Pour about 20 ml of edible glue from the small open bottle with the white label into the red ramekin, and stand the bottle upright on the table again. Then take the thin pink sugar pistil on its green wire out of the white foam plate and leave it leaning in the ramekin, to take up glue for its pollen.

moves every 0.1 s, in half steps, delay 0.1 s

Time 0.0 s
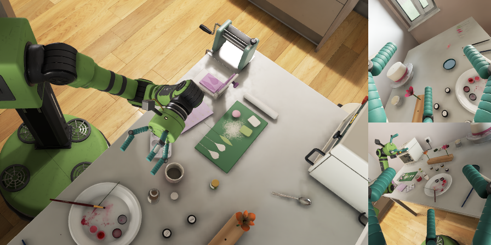C563 R372718305599507486486496401102e303769355 L499713331447507416416509554102e496762411

hold
R500496500 L500496500
R500484500e500486500 L500484500e500486500
R500468500e500468500 L500468500e500468500
R500450500e500452500 L500450500e500452500
R500438500e499440496 L500438500e504440499
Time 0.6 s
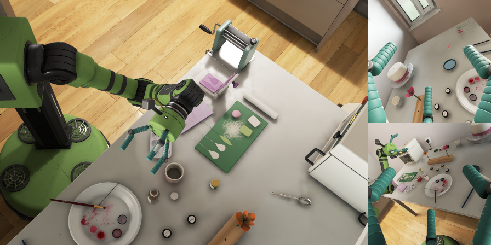C563 R372716305599507486486496401102e303767354 L499711331447507416416509554102e496760411

R500432500e499438493 L500432500e506438497
R500436500e499440496 L500436500e504440499
R500442500e499444499 L500442500e501444499
R500448500e499446501 L500446500e499446501
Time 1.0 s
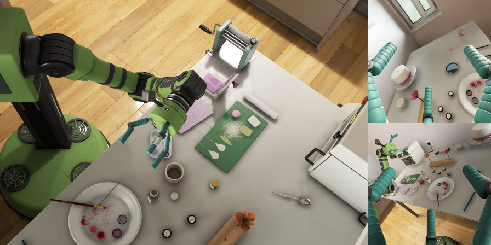C563 R372705305599507486486496401102e302757353 L499700331447507416416509554102e497750410

R500446500e500446500 L500446500e500446500
R500448500e501448501 L500448500e499446501
R500446500e501446501 L500446500e500446500
R500446500e501446501 L500446500e499446501
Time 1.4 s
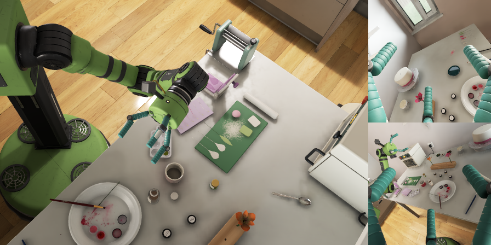C563 R372697305599507486486496401102e302748353 L499691331447507416416509554102e497741410

R500450500e501448504 L500450500e497448500
R500460500e501454510 L500460500e491454503
R500476500e501470510 L500476500
hold
